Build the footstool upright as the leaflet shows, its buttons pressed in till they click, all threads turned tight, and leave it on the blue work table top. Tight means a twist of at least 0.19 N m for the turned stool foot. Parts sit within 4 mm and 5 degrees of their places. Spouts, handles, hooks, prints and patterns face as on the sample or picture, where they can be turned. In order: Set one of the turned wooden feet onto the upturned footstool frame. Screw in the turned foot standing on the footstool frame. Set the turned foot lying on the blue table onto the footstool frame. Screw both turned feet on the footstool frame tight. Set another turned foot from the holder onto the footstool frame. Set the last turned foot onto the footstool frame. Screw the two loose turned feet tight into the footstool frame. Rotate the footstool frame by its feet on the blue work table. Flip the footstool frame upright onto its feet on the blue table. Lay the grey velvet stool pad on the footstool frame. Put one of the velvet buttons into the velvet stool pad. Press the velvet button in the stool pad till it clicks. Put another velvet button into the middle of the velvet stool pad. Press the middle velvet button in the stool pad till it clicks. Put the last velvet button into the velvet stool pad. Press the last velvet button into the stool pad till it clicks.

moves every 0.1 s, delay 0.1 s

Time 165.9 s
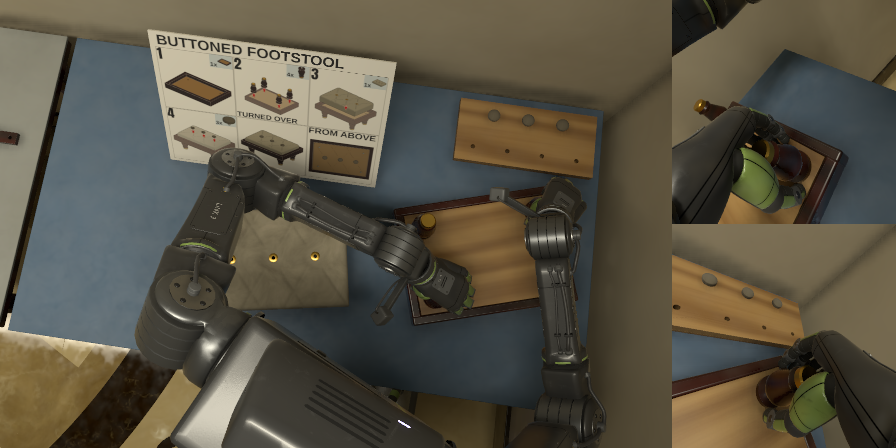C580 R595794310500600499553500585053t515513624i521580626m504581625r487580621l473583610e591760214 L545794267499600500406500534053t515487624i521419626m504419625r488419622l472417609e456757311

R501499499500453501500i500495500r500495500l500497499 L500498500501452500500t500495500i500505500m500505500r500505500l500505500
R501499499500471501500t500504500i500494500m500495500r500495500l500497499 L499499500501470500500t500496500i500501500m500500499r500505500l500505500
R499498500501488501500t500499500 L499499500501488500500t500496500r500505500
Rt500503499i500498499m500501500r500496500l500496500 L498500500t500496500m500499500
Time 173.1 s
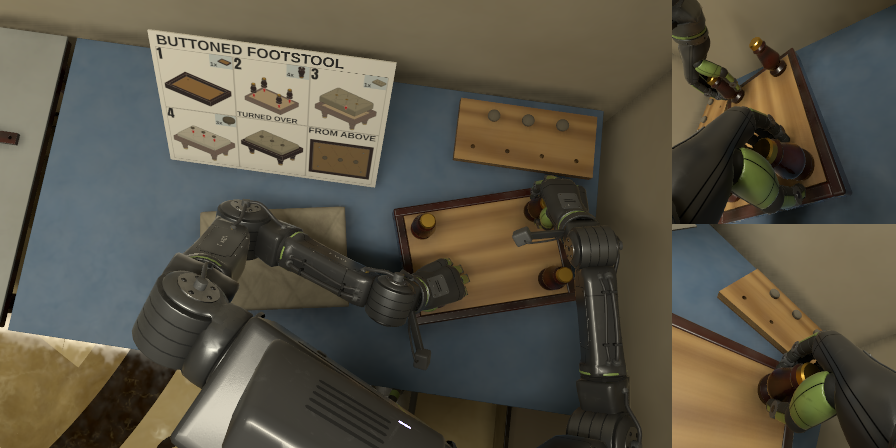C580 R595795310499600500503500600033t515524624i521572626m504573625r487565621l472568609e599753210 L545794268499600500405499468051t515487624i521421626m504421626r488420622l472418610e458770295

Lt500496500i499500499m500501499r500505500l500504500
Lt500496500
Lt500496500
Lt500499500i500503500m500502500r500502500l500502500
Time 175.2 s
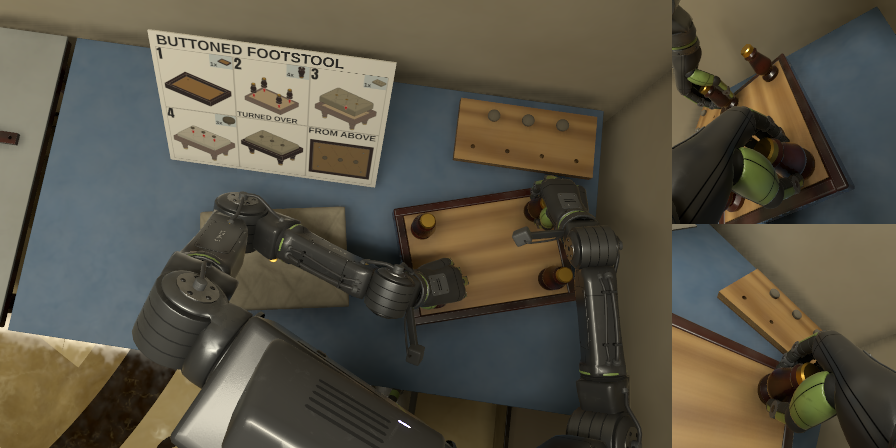C580 R595795310499600500503500600033t515524624i521572626m504573625r487565621l472568609e599753210 L545794268499600500402499480036t519476624i520423625m503427626r488433622l472430610e457768298

L499499497500503500500t498465486
L500499497
Lt496465486
hold
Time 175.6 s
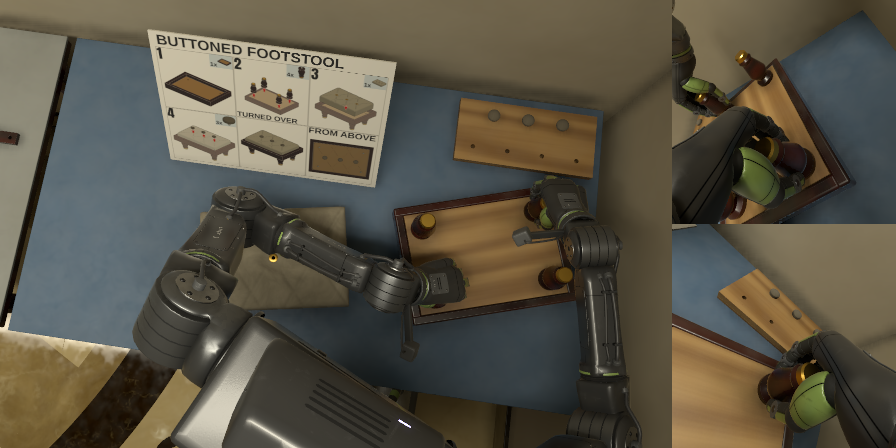C580 R595795310499600500503501600033t515524624i522572626m504573625r487565621l472568609e599753210 L545794268499600501401499486036t520476624i519423626m503427626r488433622l472430610e456767300

hold
R500498500500501500500 Lt497476493i501517497m501508498
R500498500500503500500 Lt499494499i500504500m500502500
R500498500500508499500 Lt500501500i500498500m500499500r500498500l500498500
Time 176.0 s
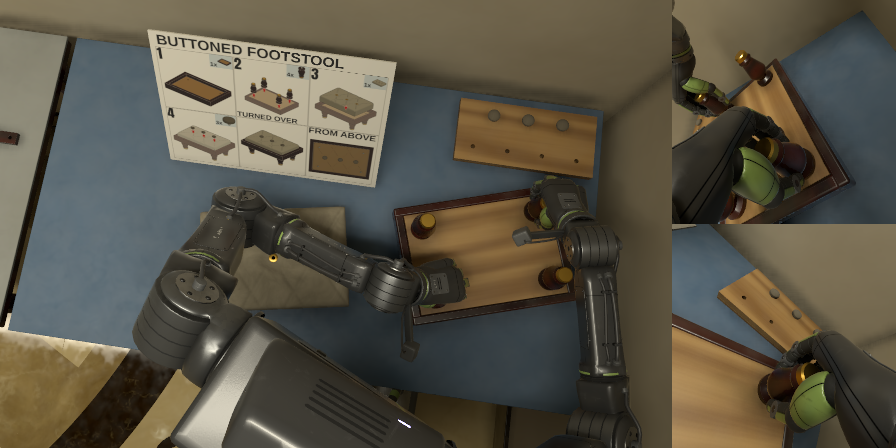C580 R595795310499600500504500600033t515524624i522572626m504573625r487565621l472568609e599753210 L545794268499600501401499486036t519476624i520423626m503427626r488433622l472430610e456767300

R500498500500512499500 Lt500503500i500496500m500496500r500496500l500496500
R500498500500514499500 Lt500508500i500494500m501494500r500491500l500490500
R500498499500515500500 Lt498515500i501489500m501489499r500488500l500485500
R500498499500515500500 Lt497512500i501495500m501492499r500488500
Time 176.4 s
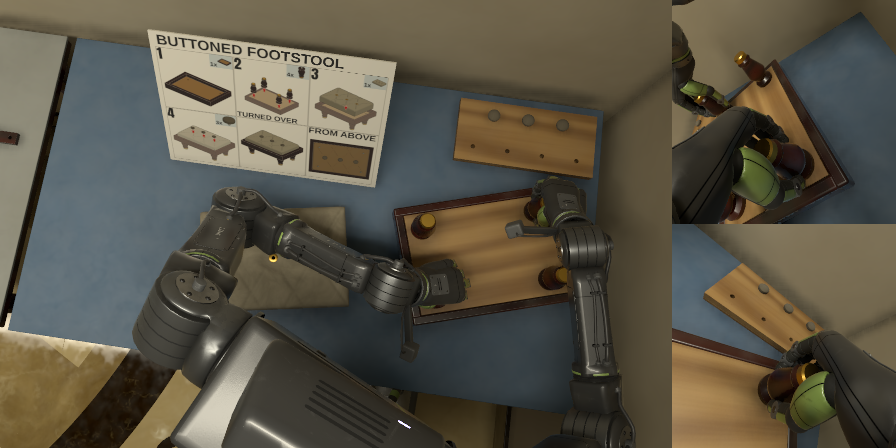C580 R595795310499600500518500598033t514524624i522571626m504573625r487565621l472568609e597755210 L545794268499600500401499487044t519480624i520419626m503422626r488428622l472426610e456767300

R500497500500515499500 Lt497506500i501501499m501497499l501494499
R500497500500515499500 Lt498500500
R500497500500514499500
R500497500500510500500t505535487
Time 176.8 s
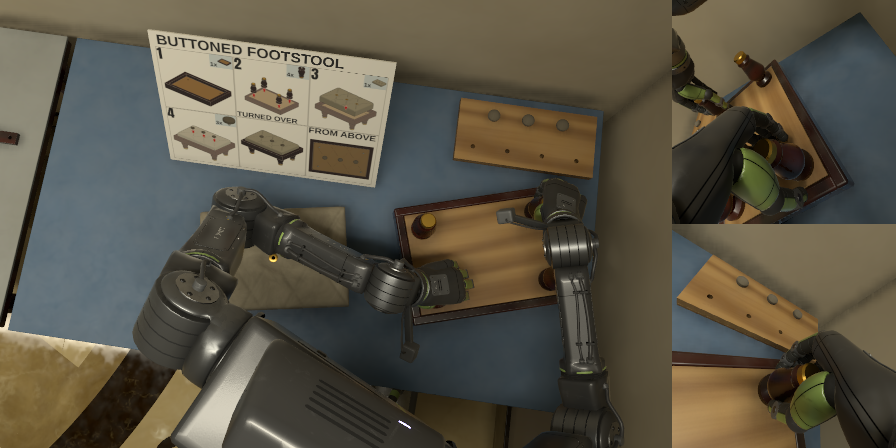C580 R595795310499600500539500592033t513524624i522571626m504573625r487565621l472568609e594758211 L545794268499600500401499487060t516491624i521416625m504416625r488417622l473414609e456767300

R500497499500507500500
R500497499500505500500
R500497500499504499500
R499497500500505499500t504532489i498479494m501486495
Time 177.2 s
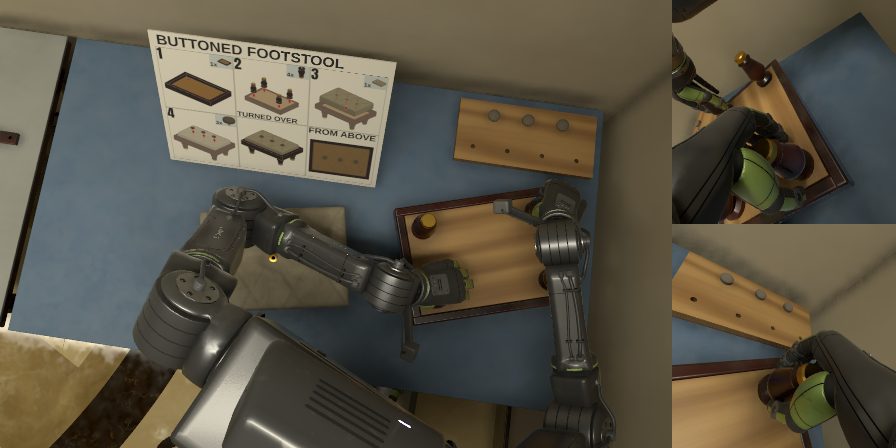C580 R596795310499600500550501587033t514524624i522571626m504573625r487565621l472568609e592759213 L545794268499600500401499487059t516490624i521416625m504416625r488417622l473414609e456767300

R499497500500506500500t504533488m501485495
R499497500500509500500t504535487i498477493
R499497500500512500500t503528491i498481495m501487496
R499497500500514499500t503526492i498482495
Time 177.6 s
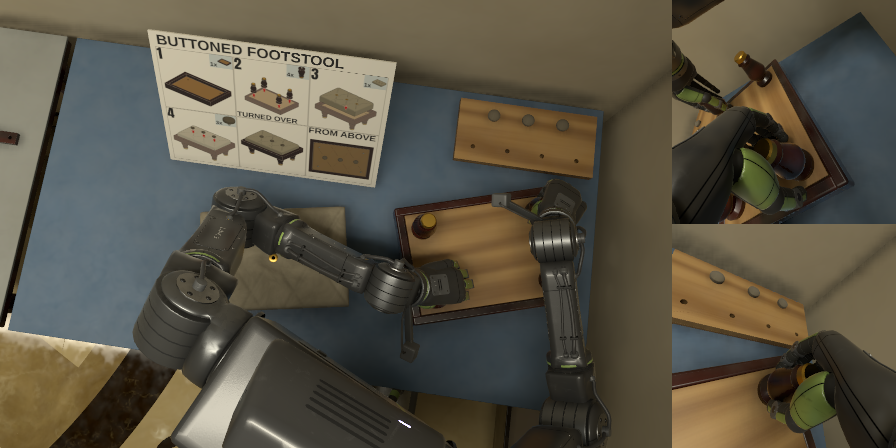C580 R596796310499600499558501581033t514524624i522571626m504573625r487565621l472568609e590760214 L545794268499600500401499487059t516490624i521416625m504416625r488417622l473414609e456767300

R500497500500514499500t503524493i498483496m501488496
R500497499500514500500
R499497499500514500500
R499497499500515499500
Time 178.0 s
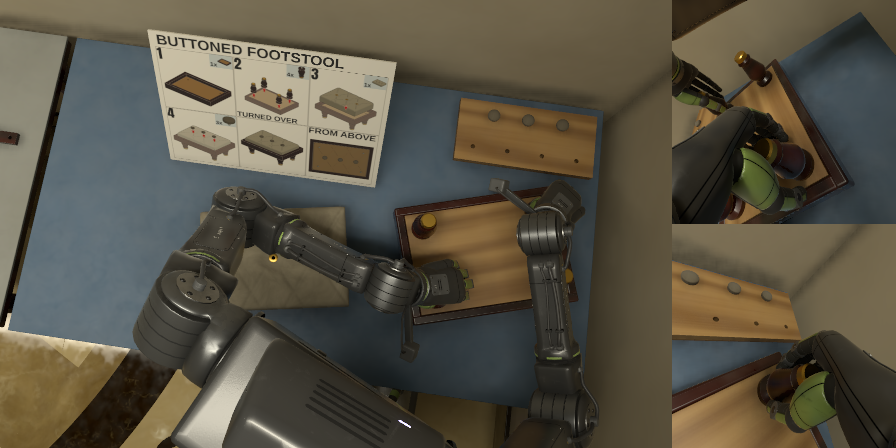C580 R596796310499600500574501568034t514523624i522572626m504573625r487565621l472568609e587762218 L545794268499600500401499487059t516490624i521416625m504416625r488417622l473414609e456767300

R499496500500515499500
R499496500500514500500
R499496499500514500500t504527492i498483495e494498512
R499496499500514499500t505531490i498481494m501486495e494498513
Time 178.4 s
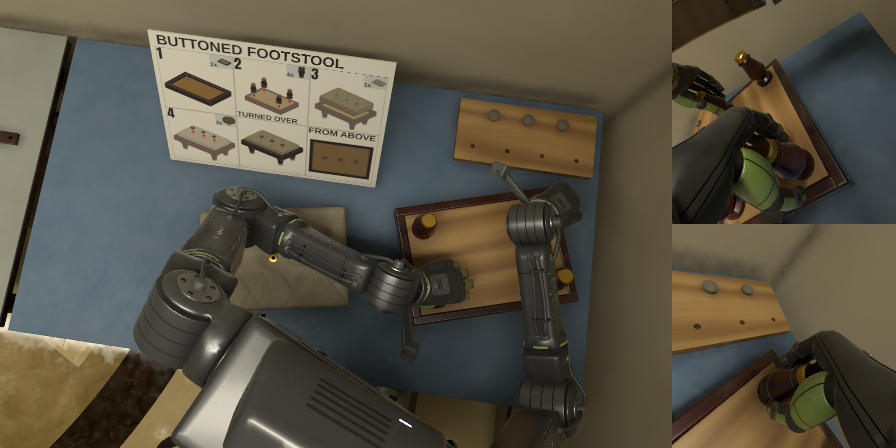C580 R596796310499600500586501550034t514523624i522571626m504573625r487565621l472568609e582763222 L545794268499600500401499487059t516490624i521416625m504416625r488417622l473414609e456767300

R499496500500514499500t506534487i498479493m501485494e493499513
R499498499500498500500t507536487i499478493e501499500
hold
hold
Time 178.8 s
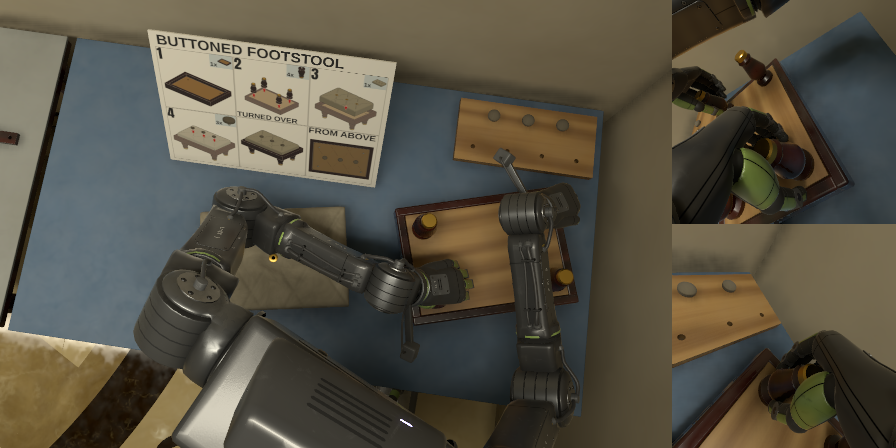C580 R596796310499600499592501540033t513524624i521571625m504573625r487565621l472568609e581763224 L545794268499600500401499487059t516490624i521416625m504416625r488417622l473414609e456767300

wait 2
Rt503529490i498482495m501488496
Rt501511498i499493499m500495499
Rt500499500i500501500m500501500r500501500l500501500
Rt500497500i500503500m500503500r500503500l500503500
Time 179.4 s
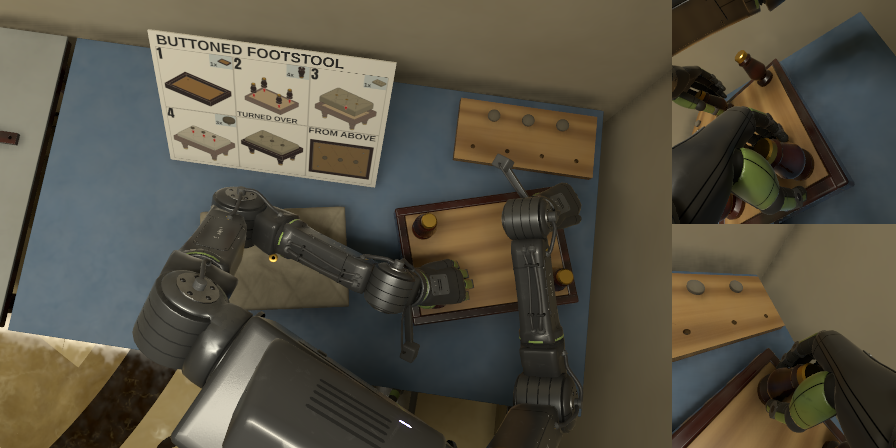C580 R596796310499600499590501543035t515523624i521572626m504573625r487565621l472568609e582763223 L545794268499600500401499487059t516490624i521416625m504416625r488417622l473414609e456767300

Rt500496500i500504500m500505500r500506500l500506500
Rt500489500i500509500m501510500r500512500l501512500
Rr500512500
Rt500494500i500504500m500502500r500509500l500508500
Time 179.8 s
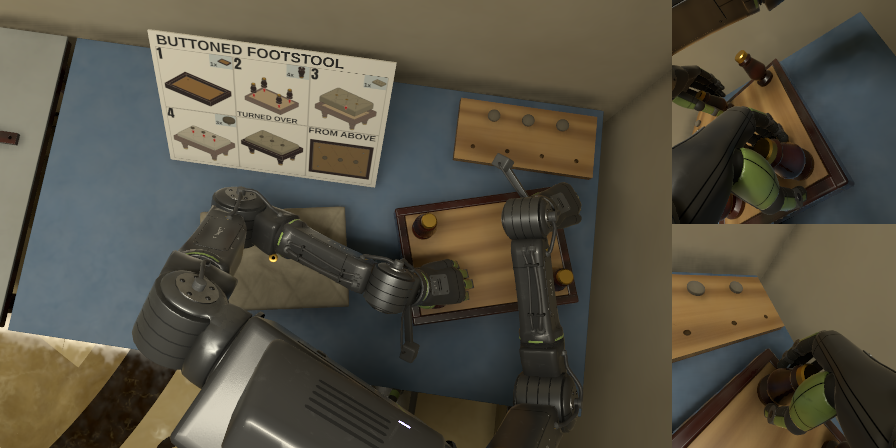C580 R596795310499600499590501543050t515515624i522579626m504581626r487574622l473577609e582763224 L545794268499600500401499487059t516490624i521416625m504416625r488417622l473414609e456767300

Rt500499500l500504500
Rt500501500
Rl500501500
Rt500501500
R499499499500498500500
hold
